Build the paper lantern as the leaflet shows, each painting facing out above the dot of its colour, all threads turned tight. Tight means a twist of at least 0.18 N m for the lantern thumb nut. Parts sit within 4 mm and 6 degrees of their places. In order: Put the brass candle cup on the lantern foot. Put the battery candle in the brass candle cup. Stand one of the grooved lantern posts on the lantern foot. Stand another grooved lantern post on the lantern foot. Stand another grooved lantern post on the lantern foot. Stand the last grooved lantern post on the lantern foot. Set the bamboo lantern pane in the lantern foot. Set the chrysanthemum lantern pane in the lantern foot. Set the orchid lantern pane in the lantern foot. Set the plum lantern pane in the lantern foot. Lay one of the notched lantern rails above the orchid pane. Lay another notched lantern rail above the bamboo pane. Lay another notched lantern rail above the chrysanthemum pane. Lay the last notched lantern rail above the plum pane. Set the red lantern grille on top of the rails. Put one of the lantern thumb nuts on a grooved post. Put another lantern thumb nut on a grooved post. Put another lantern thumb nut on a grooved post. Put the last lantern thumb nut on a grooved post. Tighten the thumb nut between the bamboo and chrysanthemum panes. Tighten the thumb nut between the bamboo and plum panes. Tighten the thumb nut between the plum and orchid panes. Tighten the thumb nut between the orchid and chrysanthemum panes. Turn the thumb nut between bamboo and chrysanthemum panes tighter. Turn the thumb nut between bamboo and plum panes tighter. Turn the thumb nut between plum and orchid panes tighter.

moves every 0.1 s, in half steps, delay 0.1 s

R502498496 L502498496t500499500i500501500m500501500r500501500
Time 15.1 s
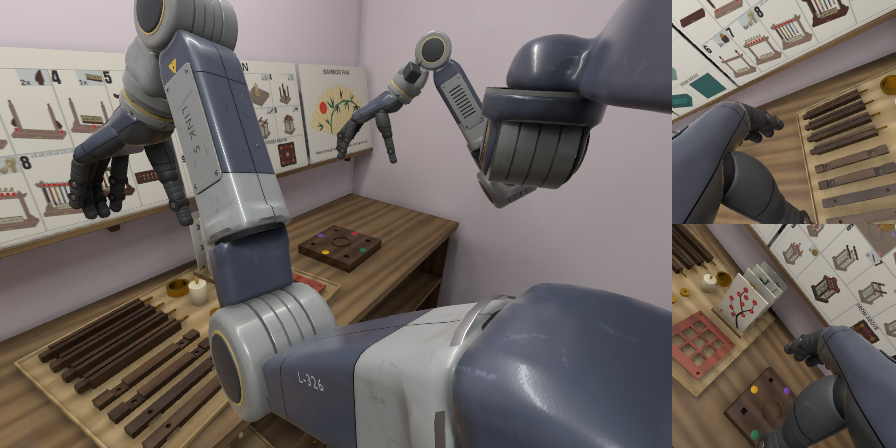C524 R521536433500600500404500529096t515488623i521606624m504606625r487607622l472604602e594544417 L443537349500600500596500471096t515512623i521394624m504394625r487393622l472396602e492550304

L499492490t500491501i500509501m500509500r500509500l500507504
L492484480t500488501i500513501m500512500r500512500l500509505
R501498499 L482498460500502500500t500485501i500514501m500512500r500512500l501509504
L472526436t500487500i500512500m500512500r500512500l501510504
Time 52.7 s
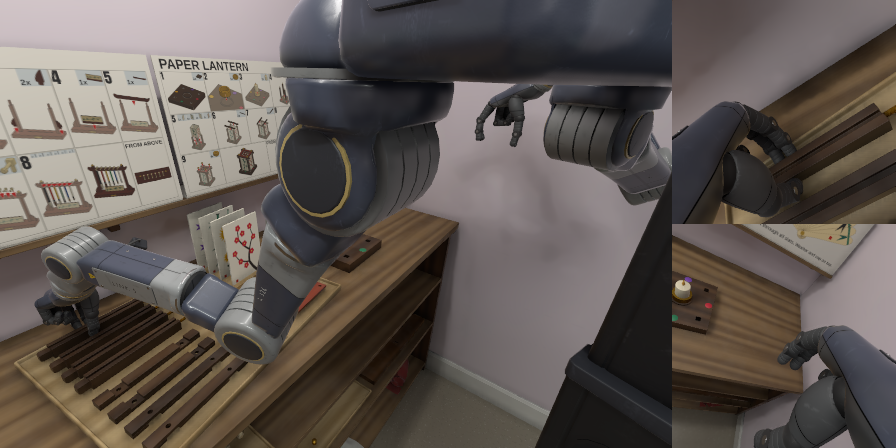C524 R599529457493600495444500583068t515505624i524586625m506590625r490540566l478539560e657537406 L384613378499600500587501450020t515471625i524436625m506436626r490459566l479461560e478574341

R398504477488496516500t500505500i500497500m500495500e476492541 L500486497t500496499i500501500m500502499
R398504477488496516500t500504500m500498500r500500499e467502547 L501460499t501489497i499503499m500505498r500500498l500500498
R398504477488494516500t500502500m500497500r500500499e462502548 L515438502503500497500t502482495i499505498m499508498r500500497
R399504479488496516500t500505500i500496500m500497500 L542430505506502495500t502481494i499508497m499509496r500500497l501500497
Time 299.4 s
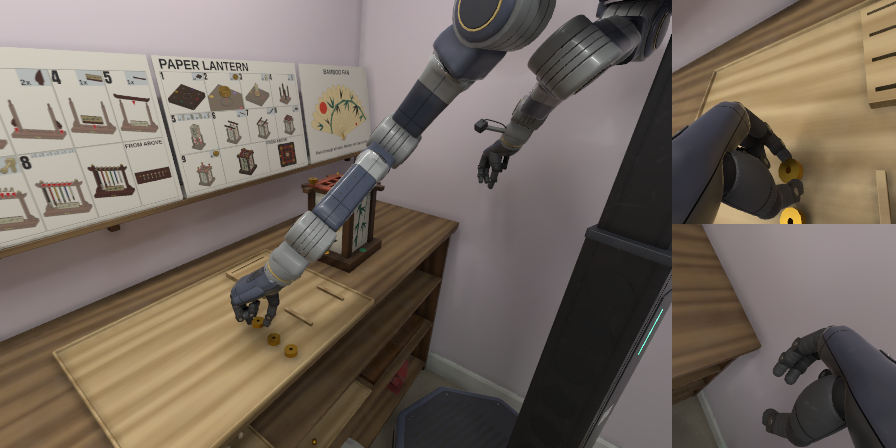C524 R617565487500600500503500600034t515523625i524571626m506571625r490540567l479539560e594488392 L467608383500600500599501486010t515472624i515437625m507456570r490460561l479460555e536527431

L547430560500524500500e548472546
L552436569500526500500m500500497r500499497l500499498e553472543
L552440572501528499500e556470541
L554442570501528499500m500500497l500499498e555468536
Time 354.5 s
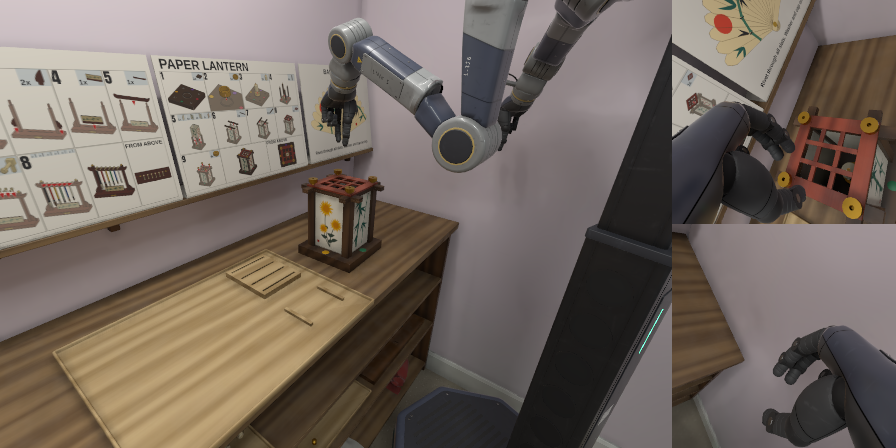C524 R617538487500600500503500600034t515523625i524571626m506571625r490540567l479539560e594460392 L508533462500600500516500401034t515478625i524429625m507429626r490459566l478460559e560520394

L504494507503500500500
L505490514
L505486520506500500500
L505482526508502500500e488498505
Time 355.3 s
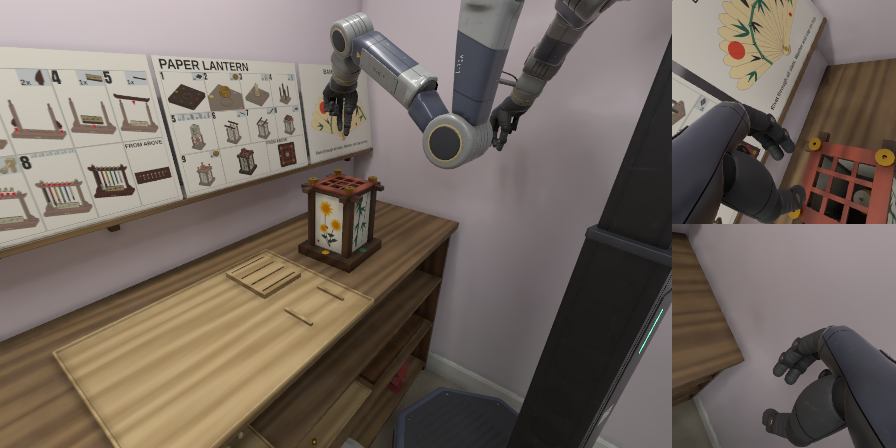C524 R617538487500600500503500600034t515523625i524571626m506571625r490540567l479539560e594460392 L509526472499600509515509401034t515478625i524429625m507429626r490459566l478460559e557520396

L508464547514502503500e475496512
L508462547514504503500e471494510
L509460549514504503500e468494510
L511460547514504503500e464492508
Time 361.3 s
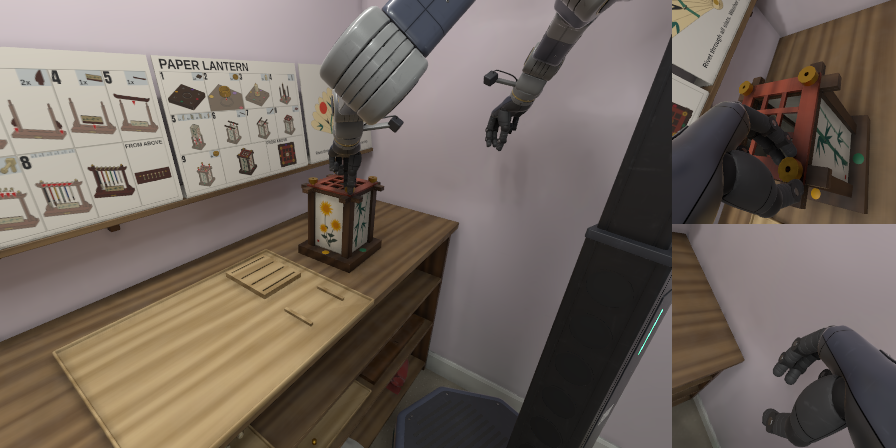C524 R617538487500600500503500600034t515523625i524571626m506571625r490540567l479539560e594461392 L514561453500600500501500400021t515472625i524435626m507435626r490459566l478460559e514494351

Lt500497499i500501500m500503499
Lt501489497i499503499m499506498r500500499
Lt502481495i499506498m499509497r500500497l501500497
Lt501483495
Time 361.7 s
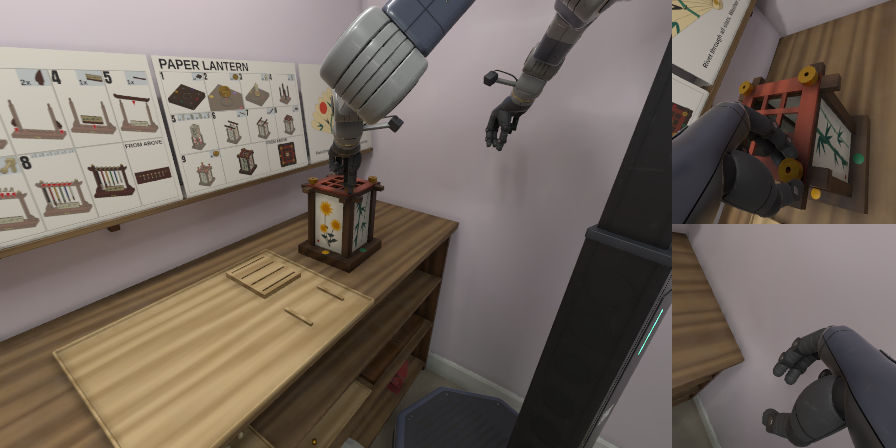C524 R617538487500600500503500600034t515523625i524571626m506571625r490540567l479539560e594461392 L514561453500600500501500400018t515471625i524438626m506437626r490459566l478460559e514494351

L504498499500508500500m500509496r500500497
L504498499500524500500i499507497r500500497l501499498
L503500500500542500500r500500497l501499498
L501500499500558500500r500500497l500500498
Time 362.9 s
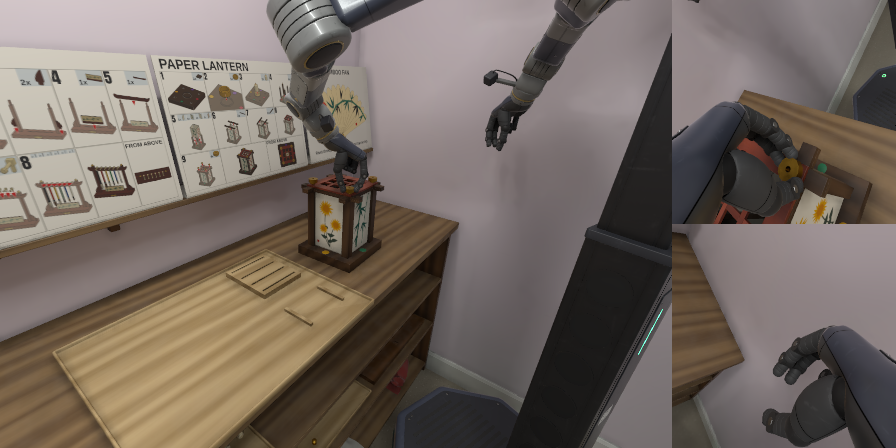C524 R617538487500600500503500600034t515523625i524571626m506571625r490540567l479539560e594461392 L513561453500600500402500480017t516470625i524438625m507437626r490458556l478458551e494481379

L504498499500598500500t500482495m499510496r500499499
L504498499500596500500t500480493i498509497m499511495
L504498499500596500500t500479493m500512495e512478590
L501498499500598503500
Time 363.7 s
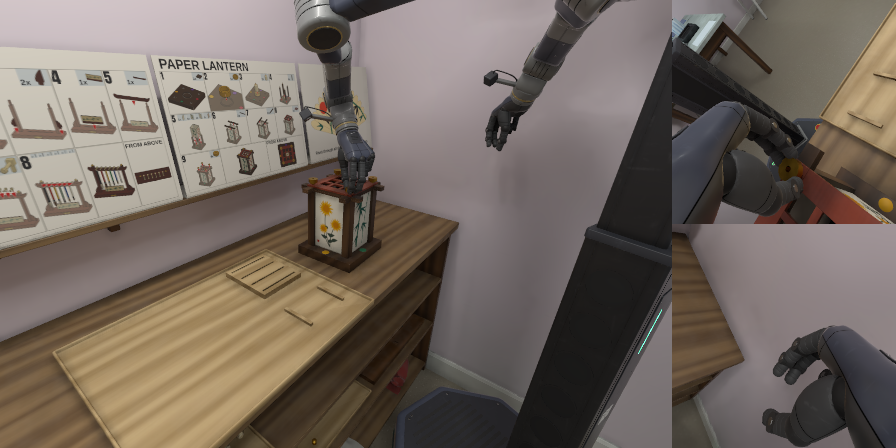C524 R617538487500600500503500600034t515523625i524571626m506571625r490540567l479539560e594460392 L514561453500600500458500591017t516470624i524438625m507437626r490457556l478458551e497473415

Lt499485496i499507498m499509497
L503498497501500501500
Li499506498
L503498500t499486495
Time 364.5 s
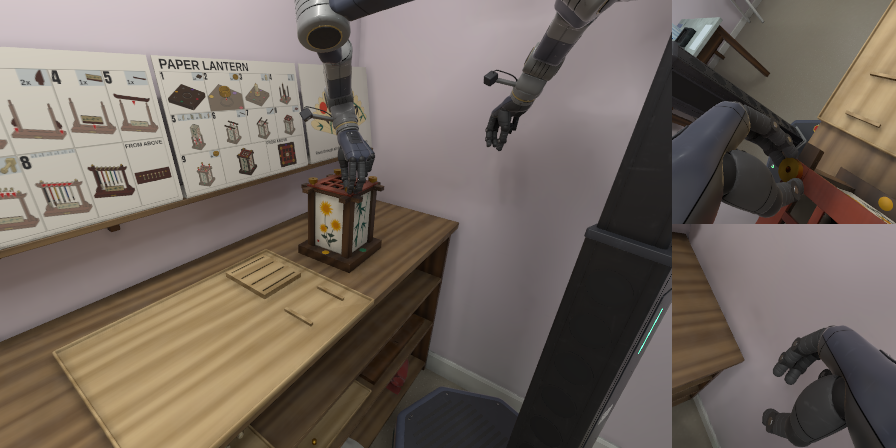C524 R617538487500600500503500600034t515523625i524571626m506571625r490540567l479539560e594461392 L514561453500600500457500590020t515472625i524437625m506436626r490457556l478458551e497472415

L503498497500456500500t500503500i500496500m500497500
L504498499500426500500t500507500i500493500m500492500r500501502l500501502e488514454
L503498497500406500500t500505500m500494499r500501503l500501503
L501498499500400500500t500503500r500502507l501502506e488520419
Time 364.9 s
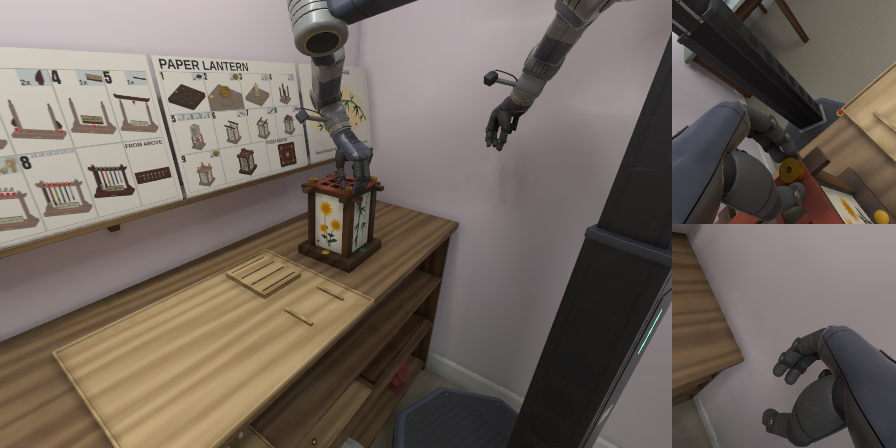C524 R617538487500600500503500600034t515523625i524571626m506571625r490540567l479539560e594460392 L514561453500600500424500565031t515477625i524431625m506430626r490458557l478459552e495475409

L501500499500400500500m500500499r500501506l500501504
L503500500500400500500l500500503e497520402
L504498499500400500500r500500502l500500502
L504496499499400501500r500500502e513516393
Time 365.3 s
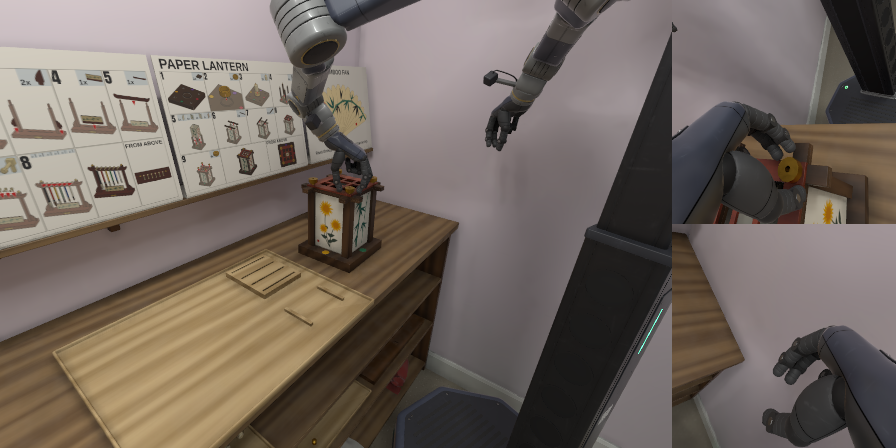C524 R617538487500600500503500600034t515523625i524571626m506571625r490540567l479539560e594461392 L513561453500600500400500493035t515478625i524429625m506428625r490459563l478460557e493479389

L504498499501400501500r500500502
L503500500501400501500r500500502l500500501e524506405
L503498500500406500500
L501498499500416500500
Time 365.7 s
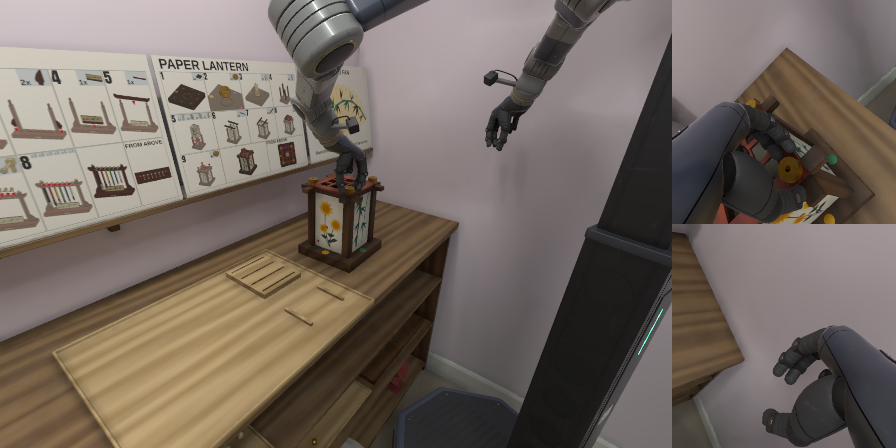C524 R617538486500600500503500600034t515523625i524571626m506571625r490540567l479539560e594461392 L513561453500600499432499427035t515478625i524429625m506428625r490460566l478460558e497482367

L504500499500424500500l501501501e529512449
L506498500500426500500e546536452
L506498500500428500500
L503498500501434501500
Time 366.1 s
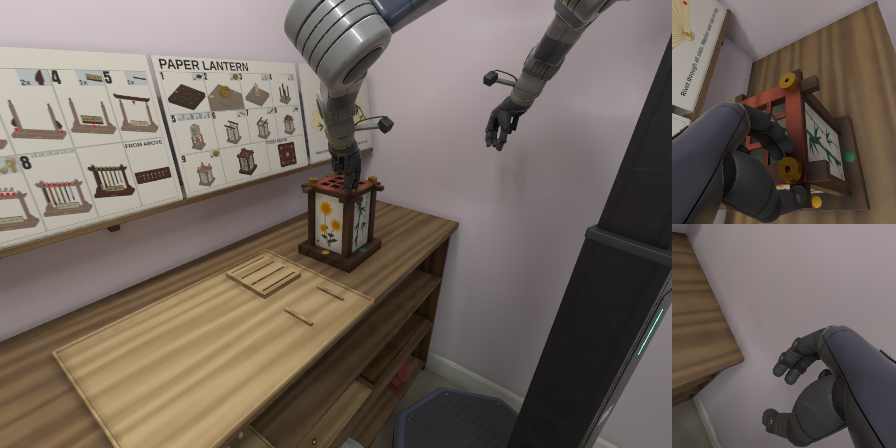C524 R617538487500600500503500600034t515523625i524571626m506571625r490540567l479539560e594461392 L514561453501600499483500401035t515478625i524429625m506428625r490460566l479461560e504485355

L500498500501460501500e550542484
L500498500
hold
L500500500499500501500
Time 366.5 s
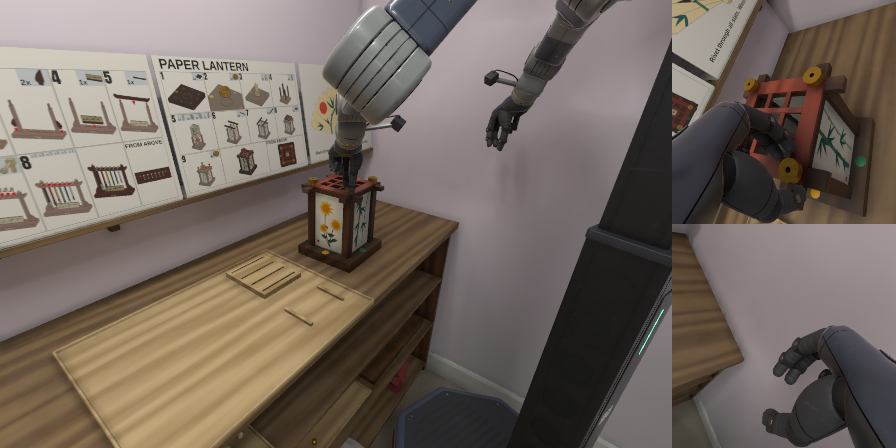C524 R617538486500600500503500600034t515523625i524571626m506571625r490540567l479539560e594461392 L514561453500600500508500400035t515478625i524429625m506428625r490460566l479461560e514494351

hold
L504498499
Lt500494500i500505500m500505500
hold
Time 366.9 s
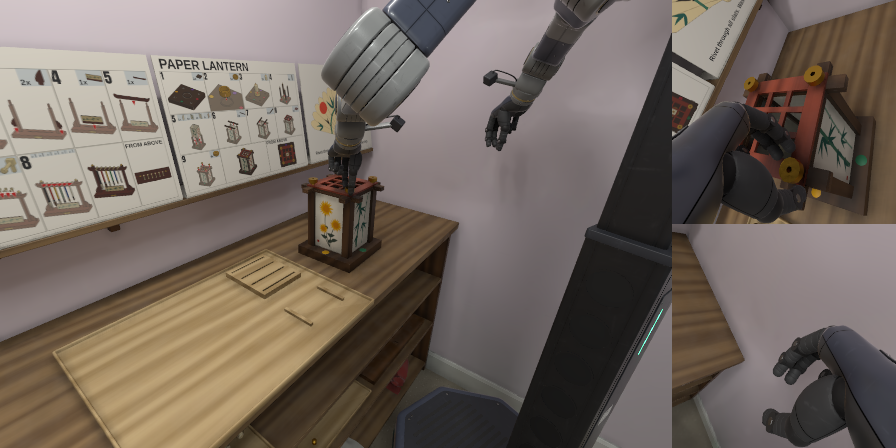C524 R617538487500600500503500600034t515523625i524571626m506571625r490540567l479539560e594461392 L514561453500600500508500400034t515478625i524429625m506429625r490460566l479461560e514494351

Lt500494500i500505500m500505500
Lt500494500i500505500m500505500
Li500505500m500505500
Lt500500499i499506500m500505500
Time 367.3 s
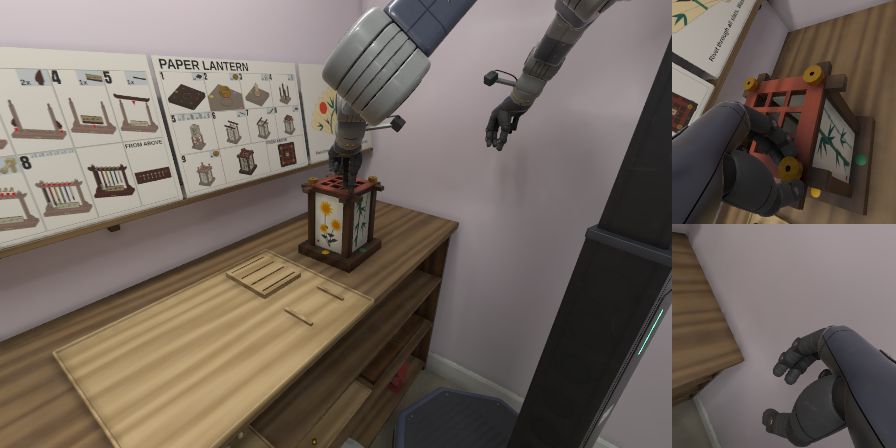C524 R617538487500600500503500600034t515523625i524571626m506571625r490540567l479539560e594461392 L514561453500600500508500400021t515471625i524436626m506435625r490460566l479461560e514494351

Lt500494498i499502499m500502499
Lt501485496i499505498m500504498r500500497l500500498
Lt502477493i499507497m500506497
Lt502478493i498509497m500508496r500500497l501500497
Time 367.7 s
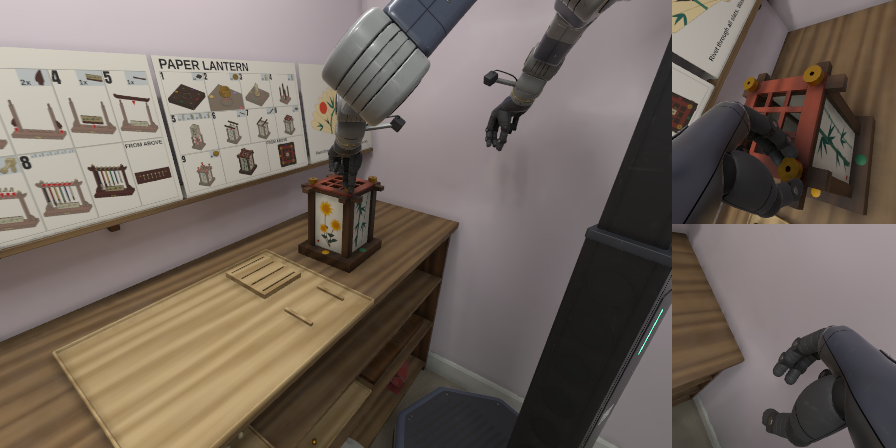C524 R617538487500600500503500600034t515523625i524571626m506571625r490540567l479539560e594461392 L514561453500600500508500400018t515470624i524437625m506437625r490460565l479461558e514494351

L503498500500504500500i498510497m499509496r500500497
L504500499500518500500r500500497l501499497
L504500499500534500500r500500497
L504500499500548500500i499511497r500500497l500500498e422424536
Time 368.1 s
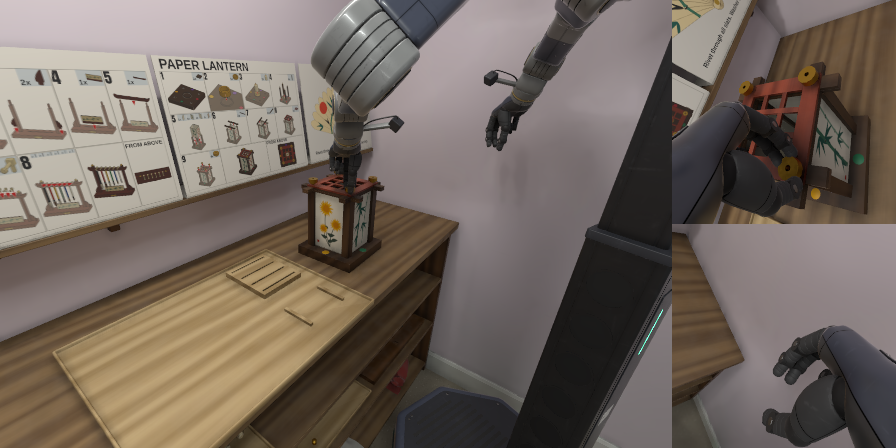C524 R617538487500600500503500600034t515523625i524571626m506571625r490540567l479539560e594461392 L514561453500600500498500400017t515469624i524436625m506437625r490460561l479460555e511492352

L501500499500558500500t501482494i499510497m500507497l500500498e429428546
L500500500500562500500t501480493i498511496m500508497r500499497l500500498
L501500501500570500500l500499498
L504498499500578500500
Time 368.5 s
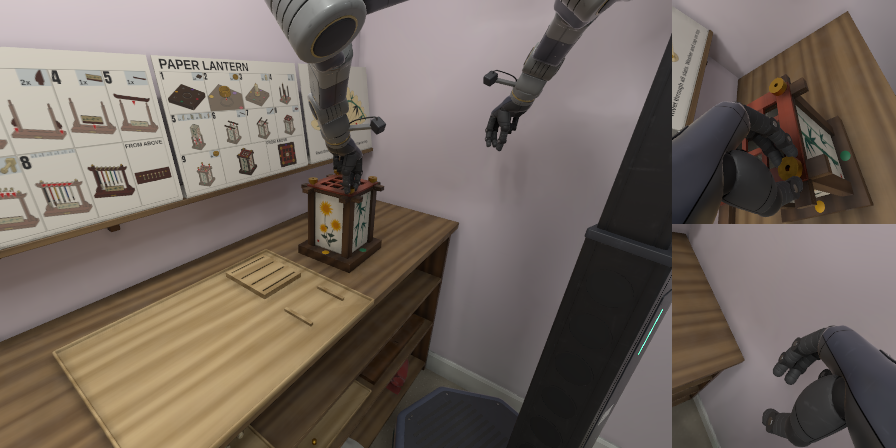C524 R617538487500600500503500600034t515523625i524571626m506571625r490540567l479539560e594461392 L513561453499600499456499410017t516469624i524437625m505437625r490459558l479460553e497478360

L507498499500586497500r499499499l500499499
L504498499500592497500
L503498500500596500500t501482494i499510497m500507497r500499499l500499499e482494593
L504498502500598500500t501480494i499511497m500508497r500499499
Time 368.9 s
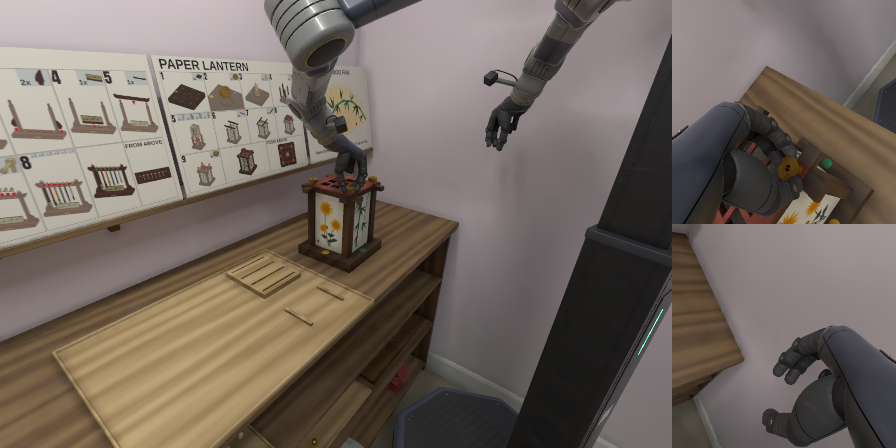C524 R617538487500600500503500600034t515523625i524571626m506571625r490540567l479539560e594461392 L513561453500600500410500456017t516469624i523436625m505437625r490458557l478459551e495480373

L504498502500598500500t500483495i499510497m500507497e491484606
L504498499500598500500t500485496i499509498m501506498r500499499
L503498497500598500500t500483495i498510497e506480598
L503498497500596500500t500481494i498511497m500508497
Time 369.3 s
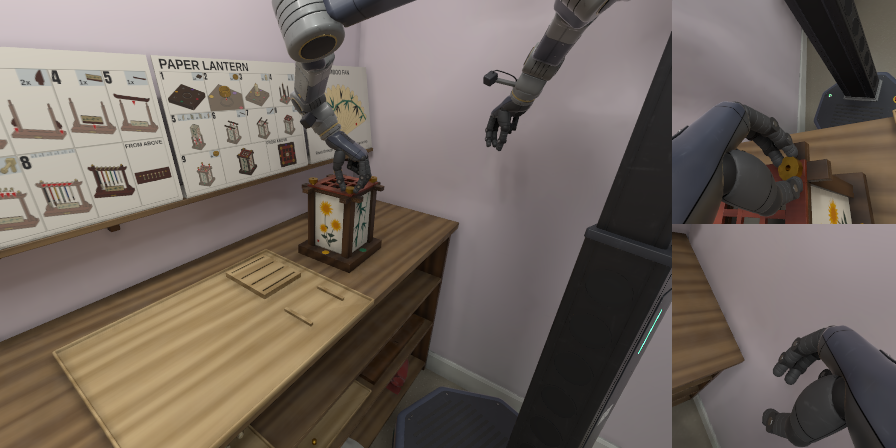C524 R617538487500600500503500600034t515523625i524571626m506571625r490540567l479539560e594461392 L514561453501600500404501529017t515469624i524436626m506437625r490457556l478458551e493477395

L501500499500596500500t500483495i498510497m499507497e516480583
L501500499500596500500t500485495i498509497
L503498500500572503500t501483495i498510497
L504498499499532501500t501486496i499508498m500506498
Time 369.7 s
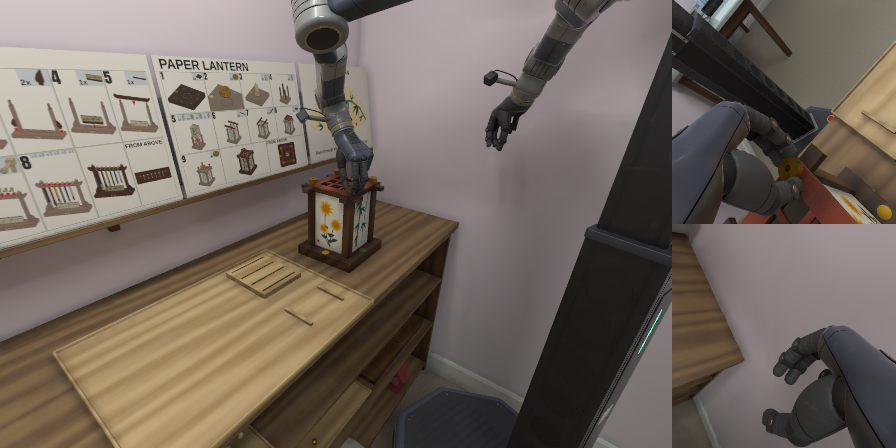C524 R617538487500600500503500600034t515523625i524571626m506571625r490540567l479539560e594460392 L514561453501600500446501584017t515469624i524437625m506437625r490457555l478458551e496473412

hold
L503498497500500500500
Lt500486496
Lt500487496
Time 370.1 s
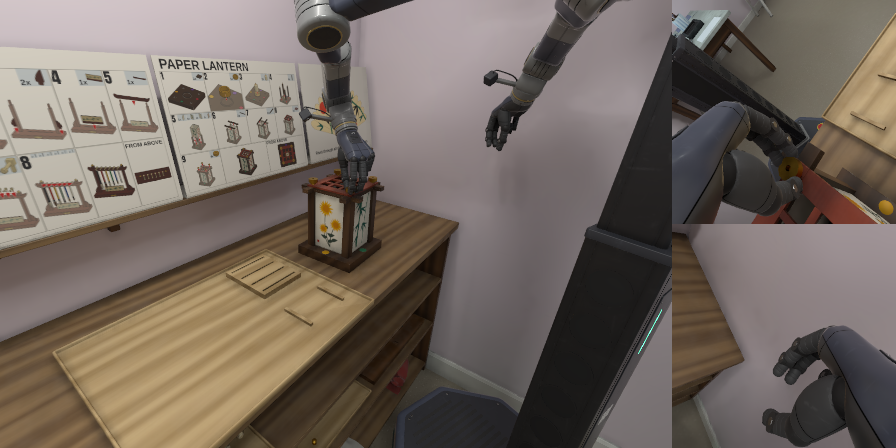C524 R617538487500600500503500600034t515523625i524571626m506571625r490540567l479539560e594460392 L514561453500600499453501588018t515469624i524436626m506437625r490457555l478458551e497472415

Lt500494498i499504499m500503499
L503498500500498500500t500501500i500499500m500499500
L503498500500490500500t500501500i500498500m500498500e499496499
L501500499500480500500t500502500i500497500m500497500e496498493
L501500499501456501500t500503500i500496500m500496500
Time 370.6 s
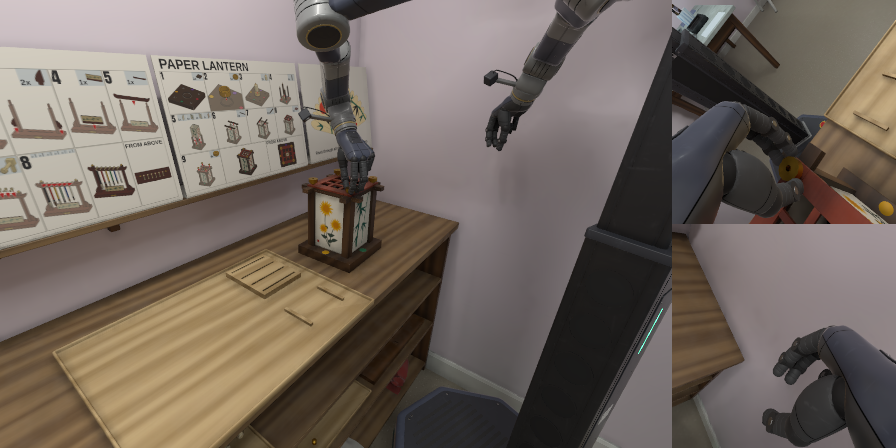C524 R617538487500600500503500600034t515523625i524571626m506571625r490540567l479539560e594460392 L514561453500600499448501585022t515471625i524435626m506435625r490457555l478458551e497472414

L504498499501426501500t500507500i500494500m500494500r500502502l500501502
L503498497500408500500r500501504l500501503e485518430
L501500499500404500500t500503500r500502507l501502506
L501498499500402500500l500501504e491518410
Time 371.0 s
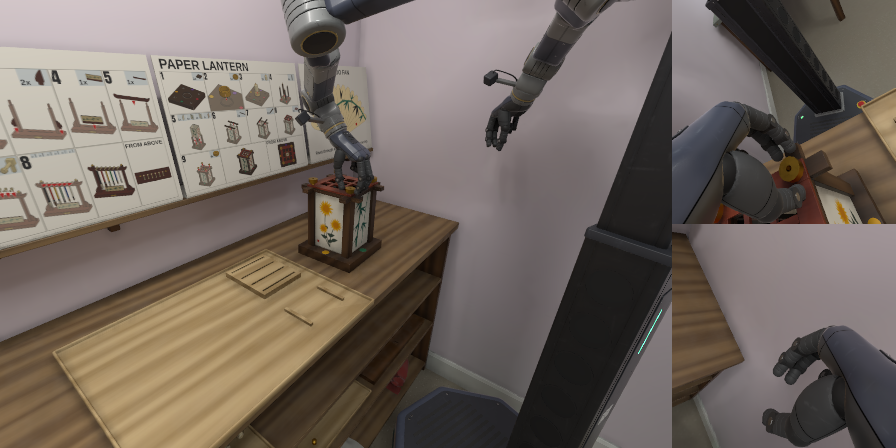C524 R617538487500600500503500600034t515523625i524571626m506571625r490540567l479539560e594460392 L514561453500600499410500544034t515478625i524429626m506429625r490459558l478459553e494475404

L504498499500402500500m501500500l500500502
L504498499501404501500r500500502l500500502e505516398
L503498500501404501500r500500502
L503498500500402500500r500500502e517508403
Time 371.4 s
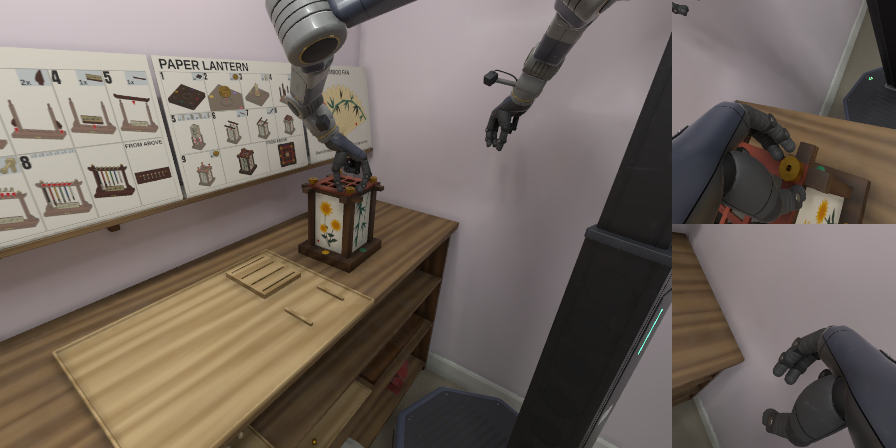C524 R617538487500600500503500600034t515523625i524571626m506571625r490540567l479539560e594461392 L514561453500600499407499463034t515478625i524428626m507429625r490460564l478460557e494480377

L504498499500402500500r500500502l500500502
L503498497501410501500e516494429
L503498500501422501500
L503500500500432500500l501501501e515500460
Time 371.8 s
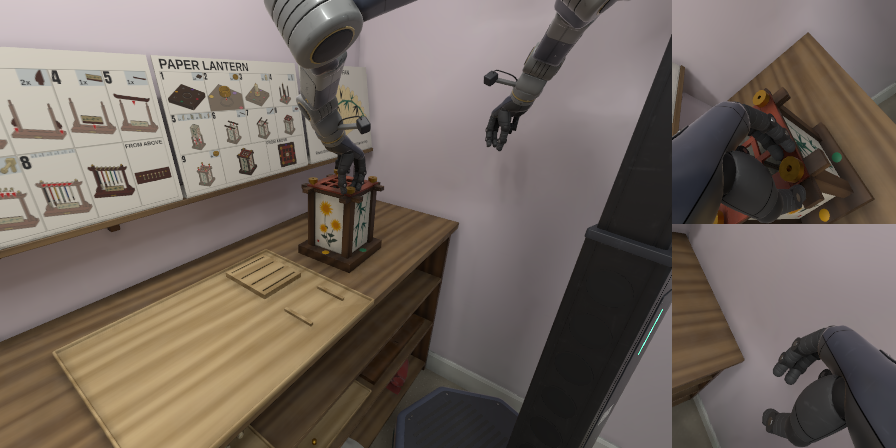C524 R617538486500600500503500600034t515523625i524571626m506571625r490540567l479539560e594461392 L513561453500600499445499417034t515478625i524428626m507429625r490460566l478460559e497479364

L504500499500434500500e530524459
L506498500500436500500
L506498500500438500500
L500498500501452501500e564560472
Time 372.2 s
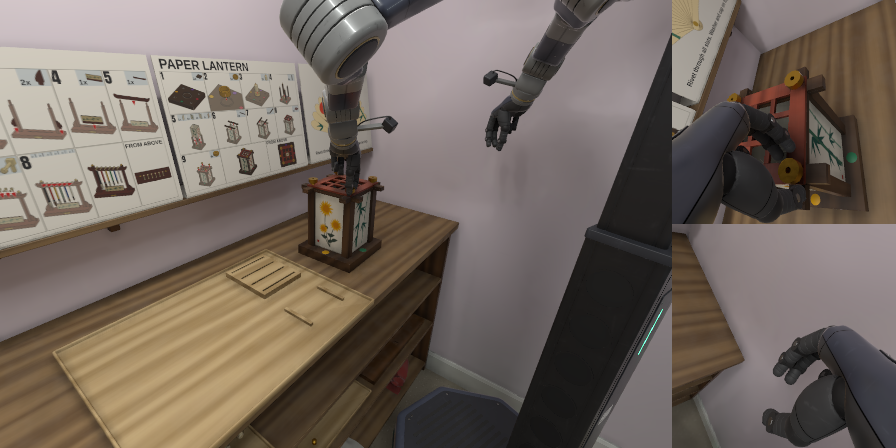C524 R617538487500600500503500600034t515523625i524571626m506571625r490540567l479539560e594461392 L514561453501600499490499400034t515478625i524428626m507429625r490460566l479461560e503484355

hold
L501500499499496501500
hold
Lt500498500i500503500m500501500
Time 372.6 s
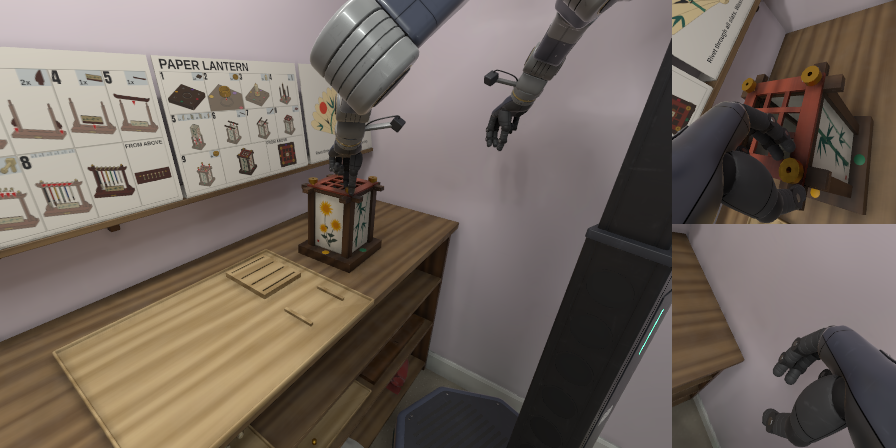C524 R617538487500600500503500600034t515523625i524571626m506571625r490540567l479539560e594461392 L514561453500600500506500400034t515478625i524428626m507429625r490460566l479461560e511491352

Lt500494500i500507500m500505500
hold
Lt500495500i500507500m500505500
Lt500495500i500507500m500505500
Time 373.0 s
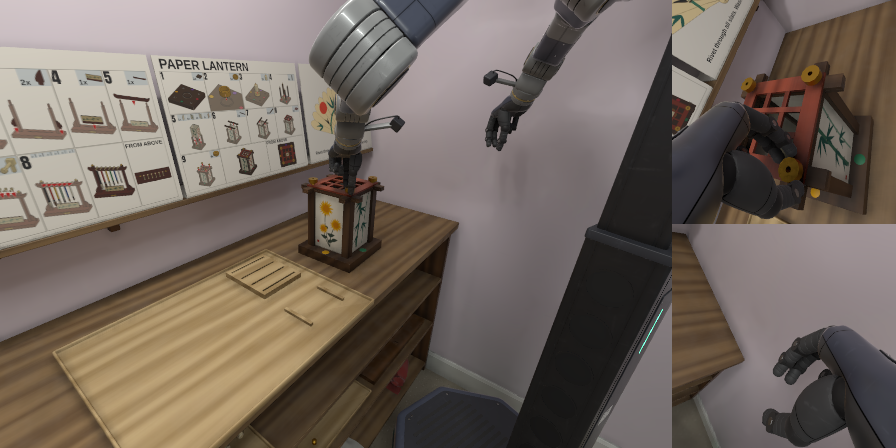C524 R617538487500600500503500600034t515523625i524571626m506571625r490540567l479539560e594461392 L514561453500600499506499400023t515472625i524435626m507433625r490460566l479461560e511491352

L503498500t500495500i500507500m500505500
Lt500499499i499503499m500501499
Lt501490497i498505498m499503498r500500499l500499498
Lt502482494i498508497m499507497r500500497l500500497
Lt502479493i498510496m499509496l501500497
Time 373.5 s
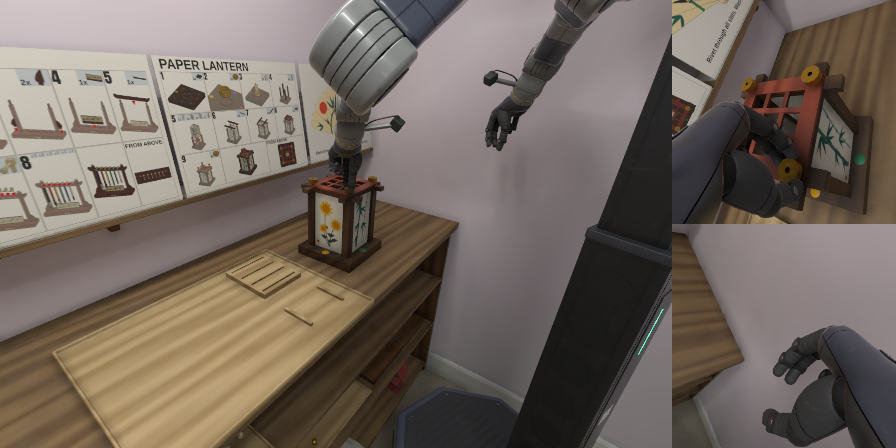C524 R617538487500600500503500600034t515523625i524571626m506571625r490540567l479539560e594461392 L514561453500600499506499400018t515471624i524439626m506436625r490460565l479461559e511491352

Lr500500497l501500497
L504498499500510500500i498511496r500500497
L504498499500526500500m500509497l500500498
L503498497500540500500r500500497l500500498
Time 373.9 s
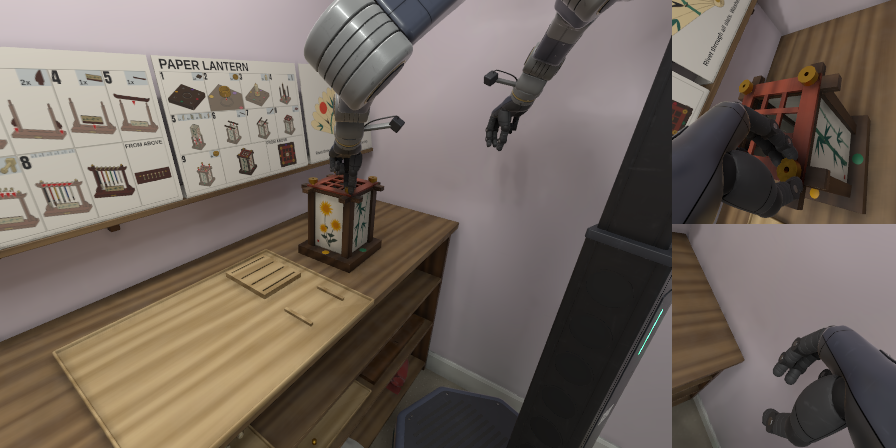C524 R617538487500600500503500600034t515523625i524571626m506571625r490540567l479539560e594461392 L514561453500600499500499400016t515469624i523439625m506437625r491460561l479461555e509490352

L500498497500550500500e442436534
L501498499500554500500r500499497l500499498e463462534
L503498500500560500500
L504498499500570500500
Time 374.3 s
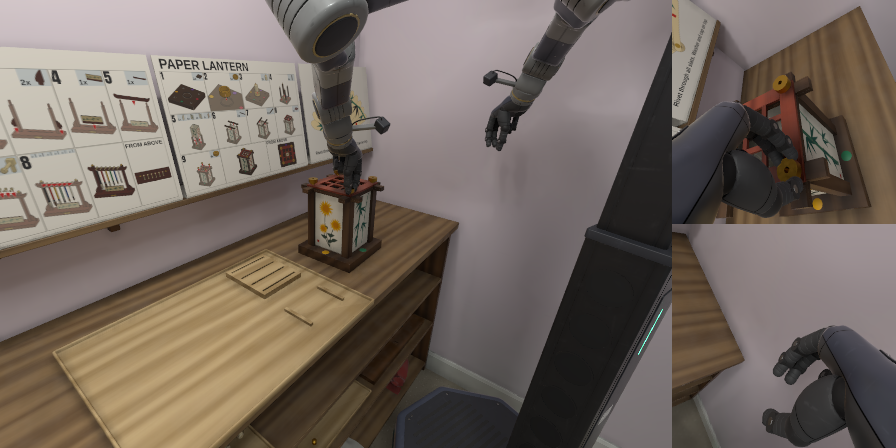C524 R617538487500600500503500600034t515523625i524571626m506571625r490540567l479539560e594461392 L514562453500600499463499407016t516469624i523439625m506437625r491459558l479460553e498478359

L504498499501578499500t500480494r499499499l500499499
L503498500501586499500
L503498500500594500500e482502584
L504498502500598500500r500499499l500499499
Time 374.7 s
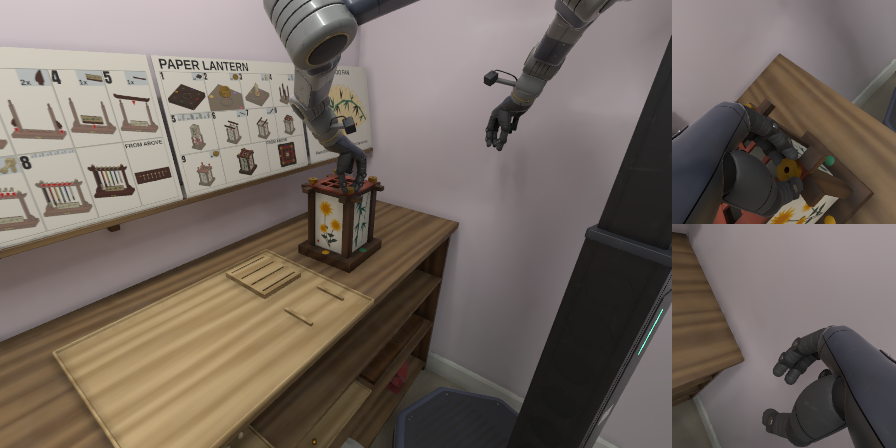C524 R617538486500600500503500600034t515523625i524571626m506571625r490540567l479539560e594461392 L514561452500600500417500445016t515469624i523439625m506437625r490459557l478459552e495480369

L503498500500598500500e486486603
L504498499500598500500
L504498499500598500500e501482602
L503498497500596500500
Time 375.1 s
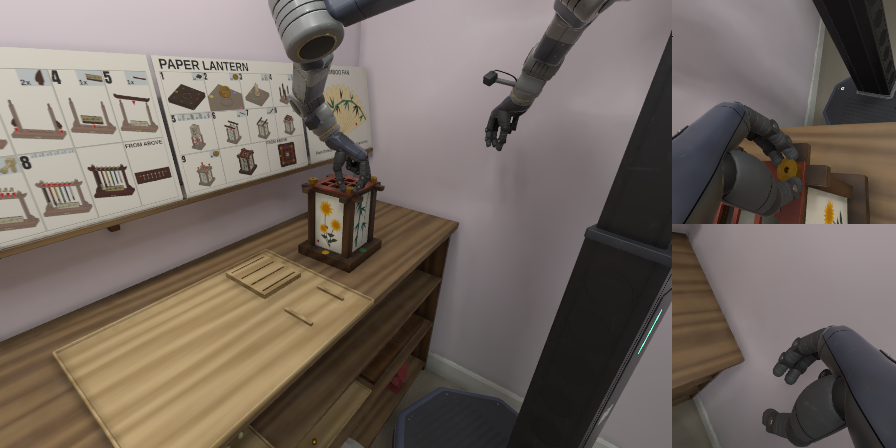C524 R617538487500600500503500600034t515523625i524571626m506571625r490540567l479539560e594461392 L514561453500600500401500516016t515469624i523439625m506437625r490458556l478458551e493478390

L501498499499596501500e513480591
L503498497499598501500
L503498500500596500500e518478573
L503498500500564500500
